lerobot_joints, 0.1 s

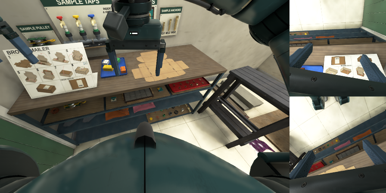R joints 110 11 -77 97 -68 103 -89, 351 22 1142, 0 0 -100, 0 100 0, 110. L joints -10 125 19 96 124 -92 16, 393 415 1157, 0 0 -100, 0 100 0, 110. Torso joints 391. Base. Head 0 50. Camera 106 0 1315, 64 0 -76, 0 -100 0
{"right_j1.pos": 109.8, "right_j2.pos": 11.0, "right_j3.pos": -77.2, "right_j4.pos": 97.3, "right_j5.pos": -68.1, "right_j6.pos": 103.1, "right_j7.pos": -88.9, "right_grip.pos": 100, "left_j1.pos": -10.1, "left_j2.pos": 124.6, "left_j3.pos": 19.1, "left_j4.pos": 96.0, "left_j5.pos": 124.5, "left_j6.pos": -92.3, "left_j7.pos": 15.9, "left_grip.pos": 100, "t1.pos": 391.0, "forward.pos": 0.0, "left.pos": 0.0, "turn_left.pos": 0.0, "pan.pos": 0.0, "tilt.pos": 49.9}

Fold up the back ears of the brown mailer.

{"right_j1.pos": 109.8, "right_j2.pos": 11.1, "right_j3.pos": -77.1, "right_j4.pos": 97.4, "right_j5.pos": -68.0, "right_j6.pos": 103.1, "right_j7.pos": -88.9, "right_grip.pos": 100, "left_j1.pos": -10.1, "left_j2.pos": 124.6, "left_j3.pos": 19.2, "left_j4.pos": 96.1, "left_j5.pos": 124.5, "left_j6.pos": -92.3, "left_j7.pos": 16.0, "left_grip.pos": 100, "t1.pos": 391.0, "forward.pos": 17.5, "left.pos": -21.0, "turn_left.pos": 0.9, "pan.pos": 0.0, "tilt.pos": 49.9}
